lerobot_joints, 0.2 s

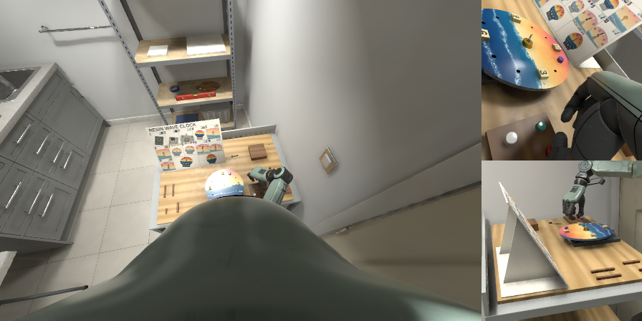R joints 31 5 86 37 -82 -80, 508 -112 53, 1 0 -100, 70 72 1, 9, tips 22 36 129, 24 76 131, 8 53 89, -13 49 79. Torso joints 822. Base. Camera 99 -3 968, 53 -2 -85, -4 -100 0
{"j1.pos": 31.2, "j2.pos": 4.9, "j3.pos": 85.8, "j4.pos": 36.8, "j5.pos": -82.3, "j6.pos": -79.6, "grip.pos": 8, "thumb_x.pos": 22.3, "thumb_y.pos": 36.4, "thumb_z.pos": 128.6, "index_x.pos": 23.6, "index_y.pos": 76.0, "index_z.pos": 130.8, "middle_x.pos": 8.2, "middle_y.pos": 52.5, "middle_z.pos": 89.2, "ring_x.pos": -13.4, "ring_y.pos": 48.7, "ring_z.pos": 79.3, "t1.pos": 822.3, "forward.pos": 0.0, "left.pos": 0.0, "turn_left.pos": 0.0}

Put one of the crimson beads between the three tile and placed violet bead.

{"j1.pos": 33.8, "j2.pos": 6.8, "j3.pos": 83.2, "j4.pos": 36.8, "j5.pos": -85.8, "j6.pos": -85.2, "grip.pos": 8, "thumb_x.pos": 22.3, "thumb_y.pos": 36.6, "thumb_z.pos": 128.6, "index_x.pos": 23.2, "index_y.pos": 75.5, "index_z.pos": 130.6, "middle_x.pos": 8.2, "middle_y.pos": 52.7, "middle_z.pos": 88.8, "ring_x.pos": -13.4, "ring_y.pos": 48.7, "ring_z.pos": 79.0, "t1.pos": 822.3, "forward.pos": -0.1, "left.pos": 0.0, "turn_left.pos": 0.0}
